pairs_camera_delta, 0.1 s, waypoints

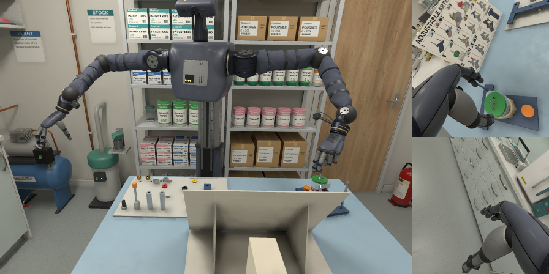R -680 19 1108, -1 93 36, -70 25 -67, 96, tips 15 -12 123, 21 106 124, 4 106 125, -13 107 122, -28 104 102. L 452 116 955, -3 93 36, 71 -24 66, 66, tips 15 -6 124, 24 -88 126, 6 -87 125, -10 -41 62, -22 -40 56. Base. Camera 615, 1 -93 -37

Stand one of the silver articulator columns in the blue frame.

R: position x=+0 y=+0 z=+0 rotation rx=-0.3 ry=+0.1 rz=-0.2 thumb thumb_x=+0 thumb_y=+0 thumb_z=+0 | L: position x=+0 y=-3 z=-1 rotation rx=+0.1 ry=+0.3 rz=-0.1 grip=-1 thumb thumb_x=+0 thumb_y=+0 thumb_z=+0 index index_x=+0 index_y=+0 index_z=+0 middle middle_x=+0 middle_y=+0 middle_z=+0 ring ring_x=+0 ring_y=+0 ring_z=+2 little little_x=+0 little_y=+0 little_z=+1 | base forward=+0 left=+0 turn_left=+0.1
